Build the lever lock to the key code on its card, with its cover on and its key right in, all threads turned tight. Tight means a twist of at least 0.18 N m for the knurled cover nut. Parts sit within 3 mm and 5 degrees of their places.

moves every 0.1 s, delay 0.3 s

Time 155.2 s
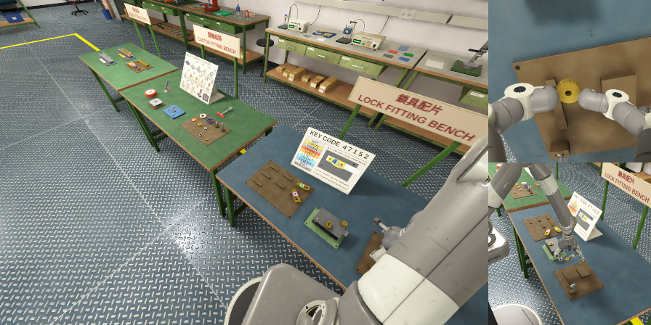C551 R638704298500600501575499566018t500477658i530595676m500519660r470595676e590549283

R470497521500458501500
R471497522500457501500
R469498522500457501500
R469498522500457500500
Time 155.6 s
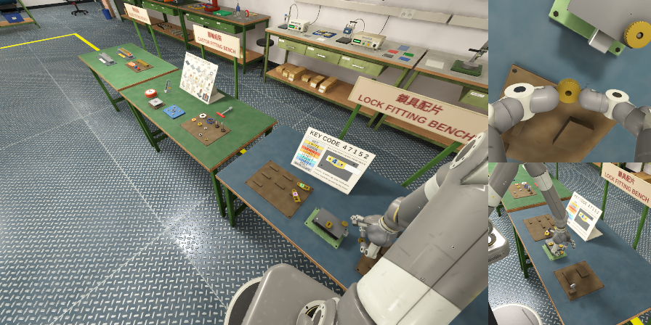C551 R624703308500600500516500599018t500477658i530595676m500519660r470595676e586546282

R469497522500457500500
R469497522500458501500e491498504
R470497522500458501500
R469498522501457500500
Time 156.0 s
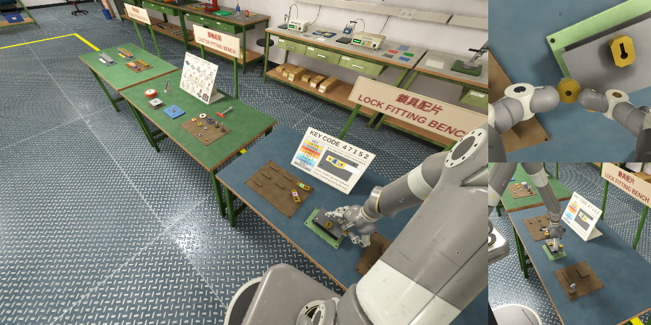C551 R610702318500600500450500587018t500477658i530595676m500519660r470595676e582544282

R470498521501458500500
R471500520500460500500
R474503519500464500500
R483509513500477501500
